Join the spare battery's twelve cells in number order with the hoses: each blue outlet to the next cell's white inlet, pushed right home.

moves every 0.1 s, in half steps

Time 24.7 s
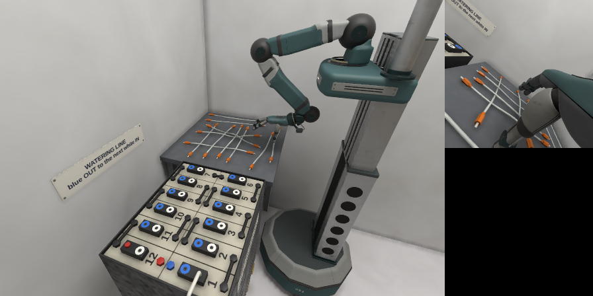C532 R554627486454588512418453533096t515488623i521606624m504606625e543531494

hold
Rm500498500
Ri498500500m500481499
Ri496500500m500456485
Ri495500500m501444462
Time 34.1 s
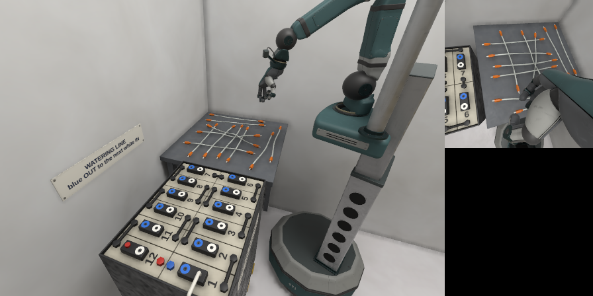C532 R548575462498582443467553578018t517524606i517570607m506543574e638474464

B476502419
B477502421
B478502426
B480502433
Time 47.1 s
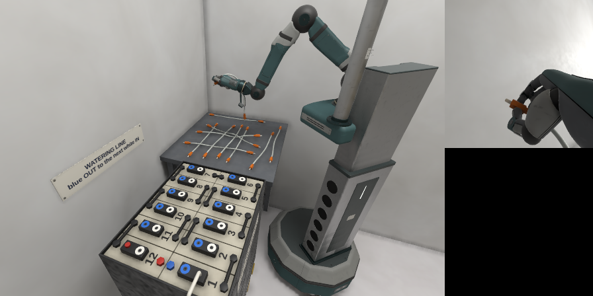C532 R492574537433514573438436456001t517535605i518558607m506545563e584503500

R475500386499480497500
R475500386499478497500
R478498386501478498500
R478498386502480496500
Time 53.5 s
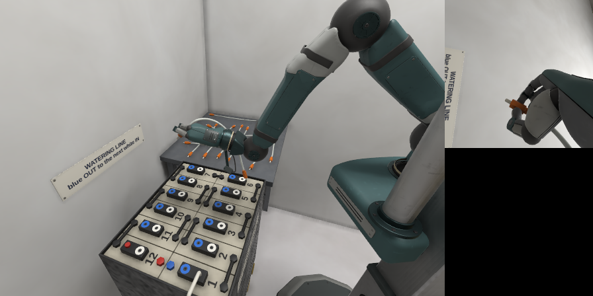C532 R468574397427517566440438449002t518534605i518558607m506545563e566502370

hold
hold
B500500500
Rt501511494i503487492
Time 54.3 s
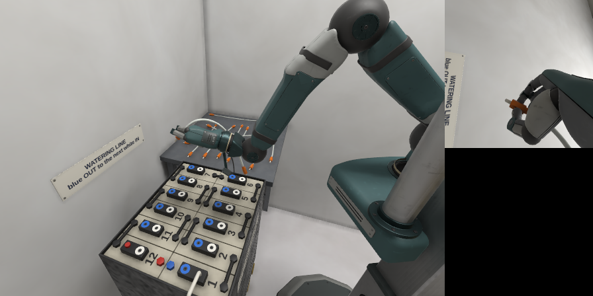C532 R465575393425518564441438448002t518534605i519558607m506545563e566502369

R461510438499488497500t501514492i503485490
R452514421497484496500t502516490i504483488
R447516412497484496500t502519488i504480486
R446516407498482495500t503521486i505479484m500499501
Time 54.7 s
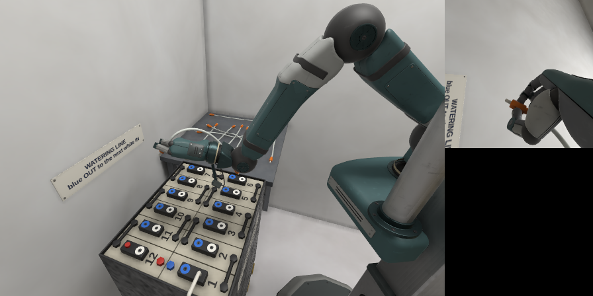C532 R455578377419520556445439443002t518534605i519558607m506546562e562506363

R445516404498484495500t503522485i505478483
R445514404498484495500
R445518404497484496500
R446526407497484496500
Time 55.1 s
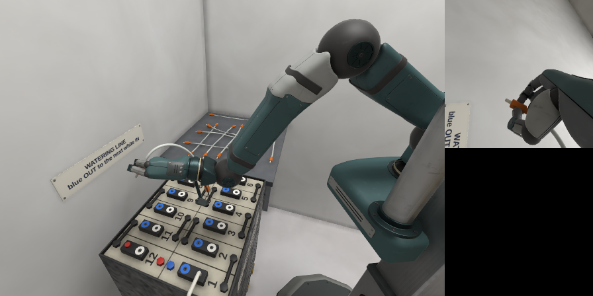C532 R443581358414524546450440438001t517535605i519558607m506545563e557511356

R448538411500486496500
R459560425501488494500
R469580444502492492500
R485596469505496491500
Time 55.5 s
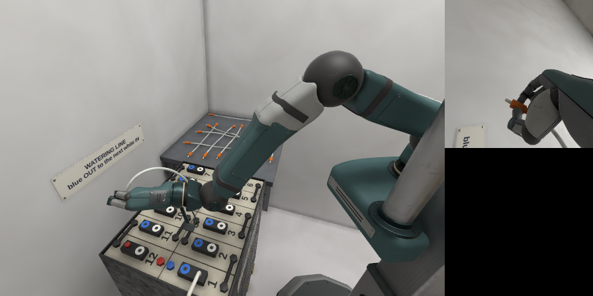C532 R435595345413527540452443434001t517535605i519558607m506545563e551523350

R495604488507498490500
R504610497510500485500
R504606500514500483500
R505592503515500481500
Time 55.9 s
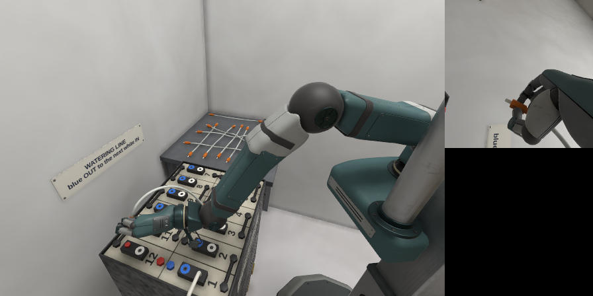C532 R435617345416533543446453430001t517535605i519558607m506545563e546536349

R506576506515500481500
R504552505510500485500
R504532502507500490500
R502514501
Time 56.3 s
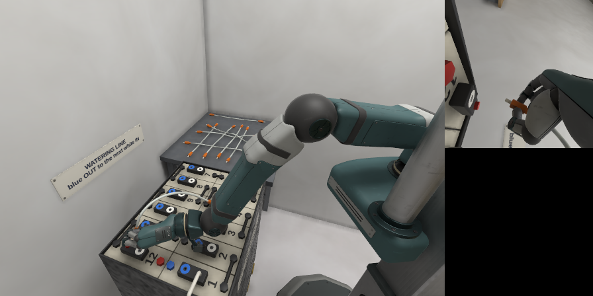C532 R436627346419537545443463427001t517535605i519558607m506545563e544542349

Rt503518488i505480486m500501499
Rt502514491i503483489m500501498
Rt501510494i503487492
R501500498t500507496i502489494
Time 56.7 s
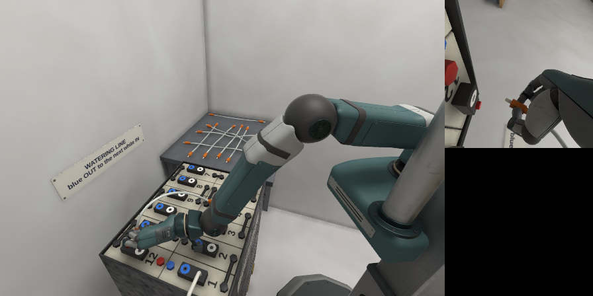C532 R436628346419537545442464427002t518535605i518558607m506546561e544542349

Rt501507496
hold
Rt501508495m500500501
hold
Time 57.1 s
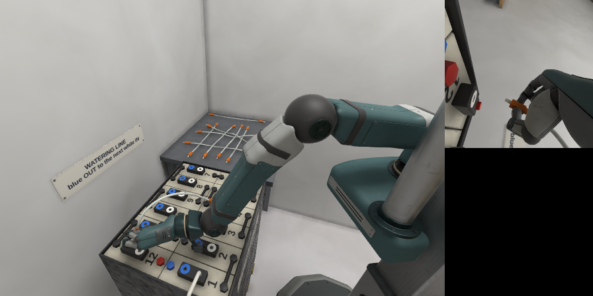C532 R436628346419537545443464427003t518534606i518558607m506546561e544542349

hold
R501504498506500494500
R501510498510498490500
R501518498515498485500
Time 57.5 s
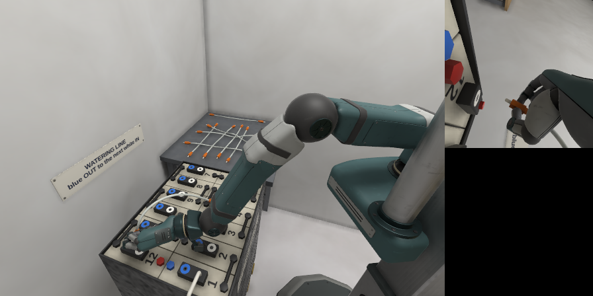C532 R436629345420539546442470425003t518534605i518558607m506546562e544542349

R500522500519496481500
R500524500520496479500
R501524498520496479500t500510495i502488493m500499501
R501522498517496482500
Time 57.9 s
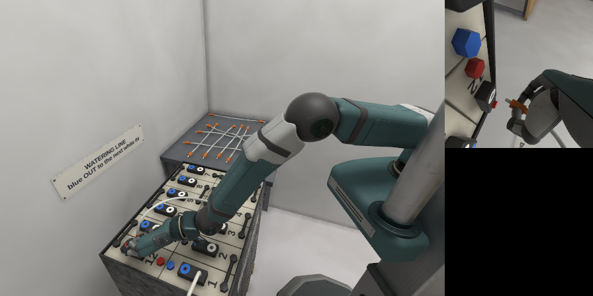C532 R436634345424543550441489420002t518534606i518558607m506545562e544541348

R499518497513496484500t500508496i502489494
R500512500510496490500
R500508500507498492500
hold
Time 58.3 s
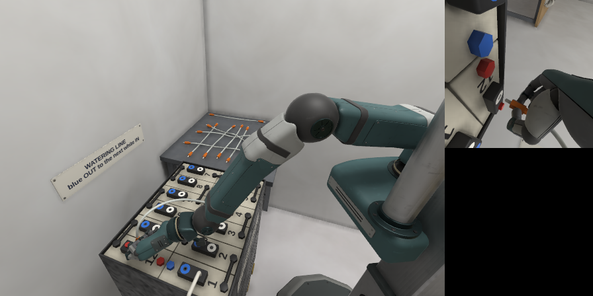C532 R436637345427545551442498418002t518534606i518558607m506545563e544541348

hold
hold
hold
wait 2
R502498501
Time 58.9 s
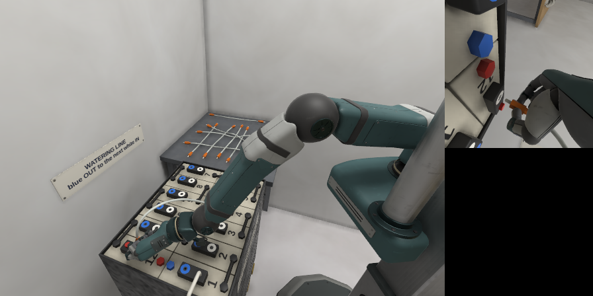C532 R436637345427545551442498418002t518534606i518558607m506545563e544541348

hold
hold
hold
R497504501
R496510500501500498500
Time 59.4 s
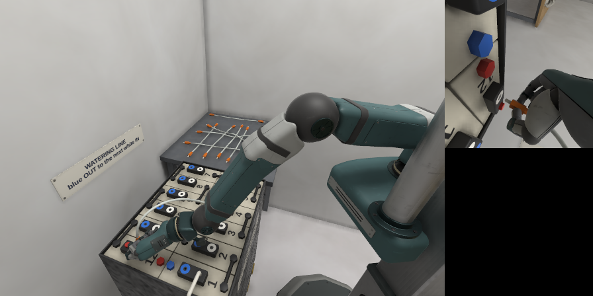C532 R436637345427545551442498418002t518534606i518558607m506545563e544541348

R497512501
R498508499
R500506500
R500508500
